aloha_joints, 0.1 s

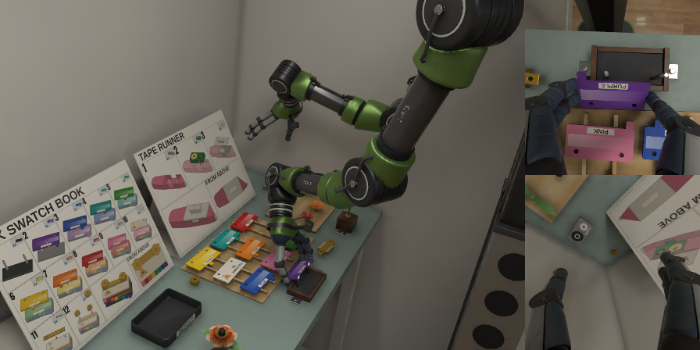R joints -2 15 89 -35 -103 -53, 617 -269 1031, 43 -4 -90, 53 82 22, 126, tips 0 -75 146, 12 74 147, -12 74 147. L joints -32 12 57 -24 -108 -71, 350 66 843, -45 -1 -90, 5 100 -4, 91, tips 0 55 145, 12 -54 146, -12 -53 146. Torso joints 816. Base. Camera -7 1119 1675, 37 -81 -46, -88 -46 9
[-0.551, 0.217, 1.001, -0.410, -1.888, -1.240, 0.72, 0.000, 0.055, 0.145, 0.012, -0.054, 0.146, -0.012, -0.053, 0.146, -0.042, 0.261, 1.547, -0.610, -1.795, -0.920, 1.00, 0.000, -0.075, 0.146, 0.012, 0.074, 0.147, -0.012, 0.074, 0.147, 0.816, 0.000, 0.000, 0.000]

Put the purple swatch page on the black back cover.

[-0.567, 0.162, 1.144, -0.439, -1.945, -1.248, 0.60, 0.000, 0.044, 0.146, 0.012, -0.045, 0.147, -0.012, -0.041, 0.147, -0.042, 0.260, 1.548, -0.610, -1.796, -0.921, 1.00, 0.000, -0.075, 0.146, 0.012, 0.074, 0.147, -0.012, 0.074, 0.147, 0.816, 0.000, 0.000, 0.000]
